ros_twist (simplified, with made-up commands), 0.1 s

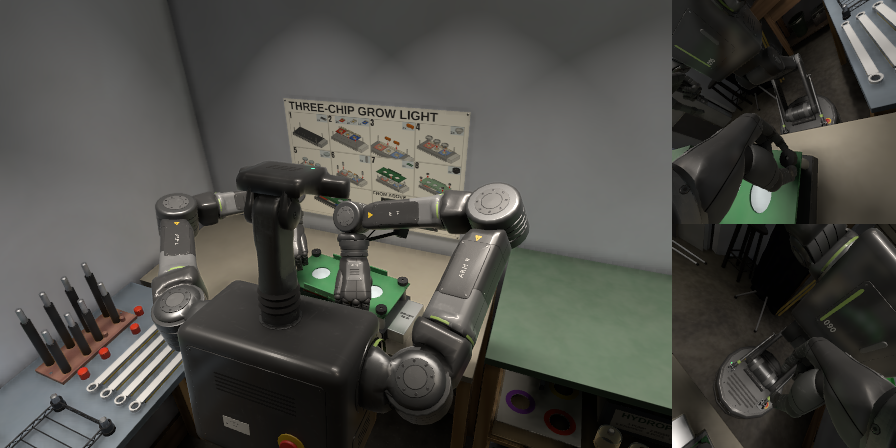R 285 -41 173, 0 0 -100, -95 -32 0, 20, tips 14 22 124, 15 71 125, 7 43 74, -10 40 66, -21 39 60. L 448 235 100, 0 -1 -100, 92 39 0, 14, tips 15 -26 124, 15 -64 125, 6 -44 64, -10 -42 57, -21 -41 52. Base. Camera -394 -325 896, 76 37 -54, 39 -92 -7

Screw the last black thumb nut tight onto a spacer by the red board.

right_twist: {linear: {x: 0.000, y: 0.000, z: 0.000}, angular: {x: 0.00, y: 0.00, z: 0.00}}
right_gripper: {position: 0.020}
right_thumb: {thumb_x: 0.000, thumb_y: 0.000, thumb_z: 0.000}
right_index: {index_x: 0.000, index_y: 0.000, index_z: 0.000}
right_middle: {middle_x: 0.000, middle_y: 0.000, middle_z: 0.000}
right_ring: {ring_x: 0.000, ring_y: 0.000, ring_z: 0.000}
right_little: {little_x: 0.000, little_y: 0.000, little_z: 0.000}
left_twist: {linear: {x: -0.003, y: 0.002, z: 0.002}, angular: {x: 0.06, y: 0.02, z: -0.08}}
left_gripper: {position: 0.012}
left_thumb: {thumb_x: 0.000, thumb_y: 0.021, thumb_z: 0.001}
left_index: {index_x: 0.001, index_y: -0.030, index_z: 0.001}
left_middle: {middle_x: 0.000, middle_y: 0.000, middle_z: 0.000}
left_ring: {ring_x: 0.000, ring_y: 0.000, ring_z: 0.000}
left_little: {little_x: 0.000, little_y: 0.000, little_z: 0.000}
cmd_vel: {linear: {x: 0.000, y: 0.000}, angular: {z: 0.00}}
